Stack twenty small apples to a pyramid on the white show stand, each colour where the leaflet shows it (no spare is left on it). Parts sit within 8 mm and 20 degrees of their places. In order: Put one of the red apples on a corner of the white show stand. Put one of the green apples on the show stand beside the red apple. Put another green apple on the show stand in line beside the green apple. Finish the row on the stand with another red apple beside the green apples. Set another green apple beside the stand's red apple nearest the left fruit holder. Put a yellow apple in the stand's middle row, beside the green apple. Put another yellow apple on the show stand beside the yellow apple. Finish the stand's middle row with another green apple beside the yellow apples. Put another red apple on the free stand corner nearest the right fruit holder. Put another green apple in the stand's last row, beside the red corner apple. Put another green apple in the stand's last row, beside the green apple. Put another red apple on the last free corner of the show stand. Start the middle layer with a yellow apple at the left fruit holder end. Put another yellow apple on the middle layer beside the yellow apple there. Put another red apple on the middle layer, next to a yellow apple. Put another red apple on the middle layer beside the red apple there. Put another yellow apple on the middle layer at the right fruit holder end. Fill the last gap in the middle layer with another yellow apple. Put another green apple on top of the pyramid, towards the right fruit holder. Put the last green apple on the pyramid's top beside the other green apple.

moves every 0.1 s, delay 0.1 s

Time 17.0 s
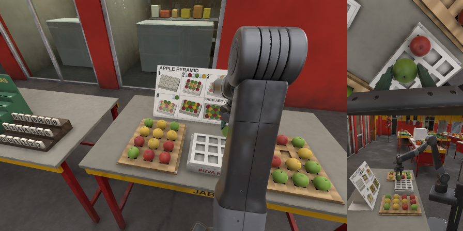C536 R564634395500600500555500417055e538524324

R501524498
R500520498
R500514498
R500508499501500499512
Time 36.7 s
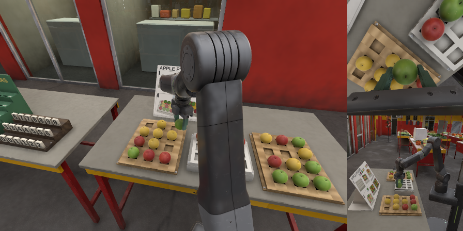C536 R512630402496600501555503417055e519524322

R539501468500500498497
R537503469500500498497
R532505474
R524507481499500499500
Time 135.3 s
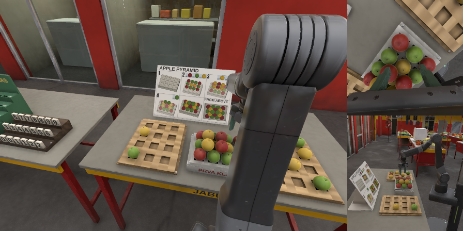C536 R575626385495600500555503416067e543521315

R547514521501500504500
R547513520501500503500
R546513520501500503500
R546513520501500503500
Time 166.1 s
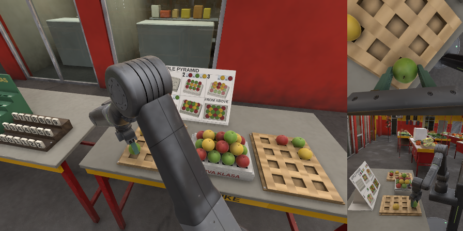C536 R457645383519598495554485417055e488533321

R542473500501500502497
R545476500500500502497
R545478500500500502497
R546479499501500503497
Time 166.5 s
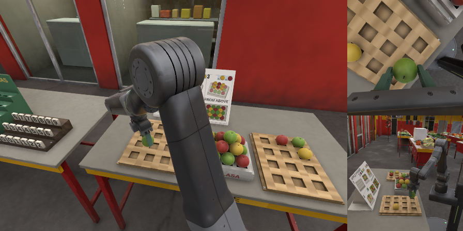C536 R475633384516599495554487417055e502525315

R546480499501500503497
R547481499501500503500
R547482500501500503497
R547482500501500503497
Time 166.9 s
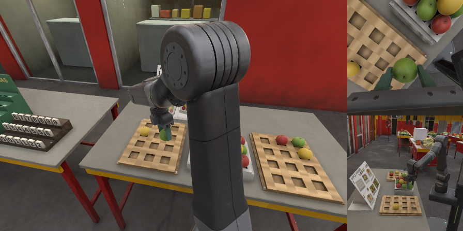C536 R496625383510599497555492417055e515519308

R547483499501500503497
R548484499501500503497
R548485500501500503500
R548486500501500502497
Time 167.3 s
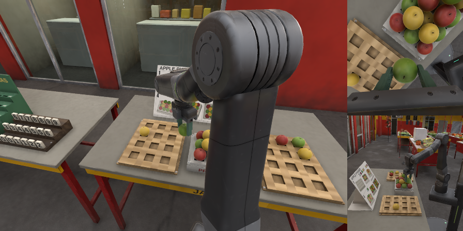C536 R517618384505600499555496417055e524516302

R548488499501500502500
R547490499500500502497
R545494499500500501500
R536500500501500501500
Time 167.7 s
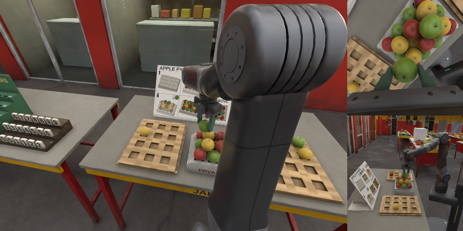C536 R538613384501600499555499417055e530515300

R524505499
R511504499
R503501499
hold
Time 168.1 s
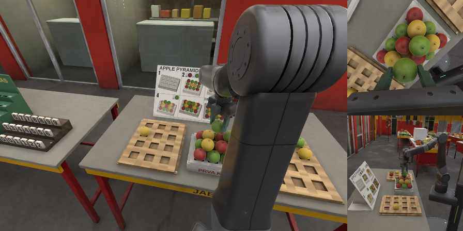C536 R546615383500600500555500417055e531516301

hold
R500512500500501500497
R500523500500501500497
R499525500
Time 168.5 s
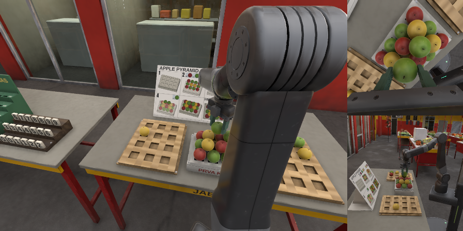C536 R546620384500600500555500416055e531516304

R499520499
R500514499
R501508499500500500512
hold
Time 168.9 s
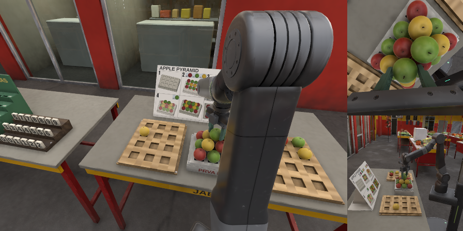C536 R546627384500600500555500416055e531517308

R500501499
hold
hold
hold
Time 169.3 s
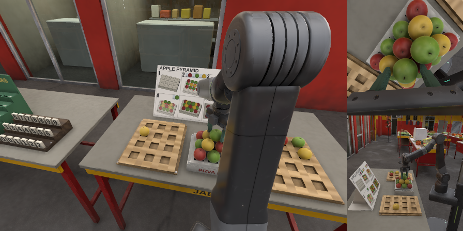C536 R546627384500600500555500416067e531518308

R500497499
R500487499
R501474499
R501461499
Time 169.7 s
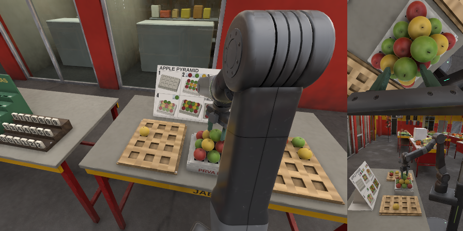C536 R546622384500600500555500416067e531517305

R500453498500500500540
R498451495500500500540
R497455491500500500540
R497470490500500500540
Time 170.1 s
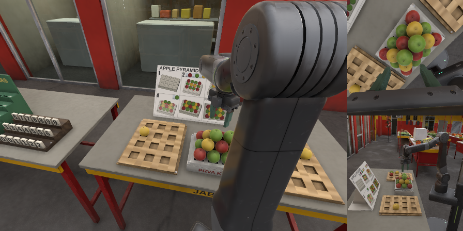C536 R546601382500600500555500416067e531514294

R498485491499500501540
R499495495499500501527
R500499498500500500500
hold
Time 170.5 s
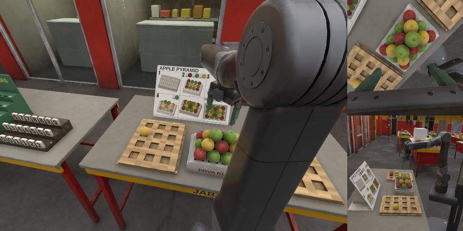C536 R545597380500600500555500416110e531514291

hold
hold
hold
hold
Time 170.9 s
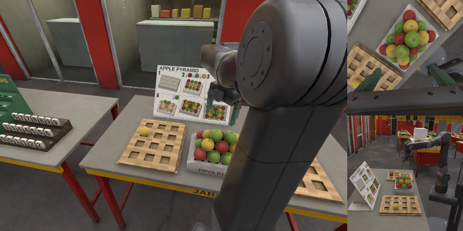C536 R545597380500600500555500416110e531514291

hold
hold
hold
hold
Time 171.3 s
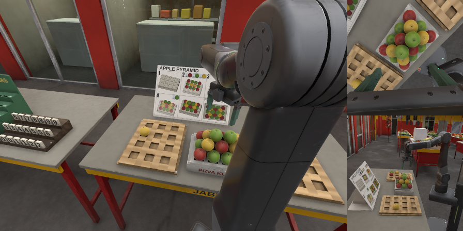C536 R545597380500600500555500416110e531514292

done
